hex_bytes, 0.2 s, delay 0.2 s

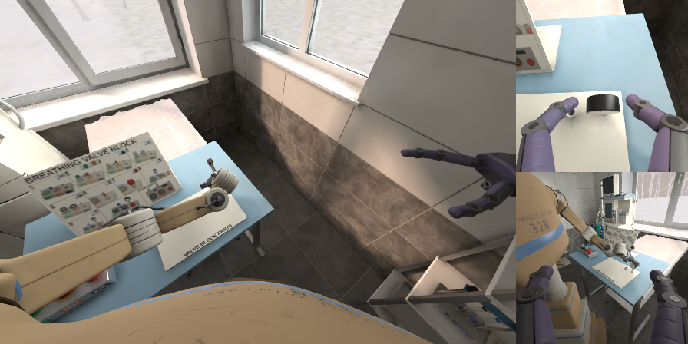R 321 258 191, -98 19 6, 8 12 99, 126, tips 0 -74 146, 0 74 147. L -198 618 446, -40 73 55, 81 0 58, 64, tips 0 40 146, 0 -40 146. Base. Camera 727, 0 78 62, 100 0 0

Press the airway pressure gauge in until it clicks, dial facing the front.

8027FF8058008008000008008008008008008007F680180A8008008007D6800800800800800800800800800
